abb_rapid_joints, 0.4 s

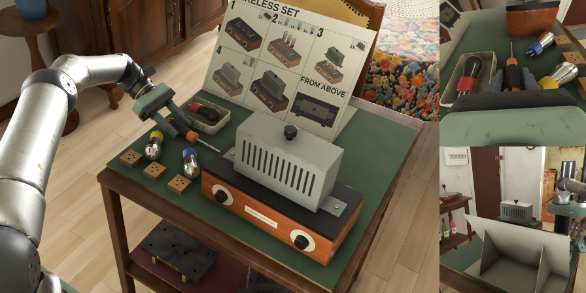R joints -40 84 -32 40 -20 92 -57, 648 159 34, -3 -88 -47, -100 3 0, 43. Torso joints 525. Camera -85 -407 794, 64 38 -67, 54 -84 3
MoveAbsJ [-40.4,84.3,-31.8,40.0,-20.0,92.3,-56.6], vmax, fine, tool0;
g_MoveTo 42.7;
Set_torso [525.3];

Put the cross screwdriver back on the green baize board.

MoveAbsJ [-44.4,68.1,-33.7,57.2,-16.4,83.0,-56.4], vmax, fine, tool0;
g_MoveTo 82.7;
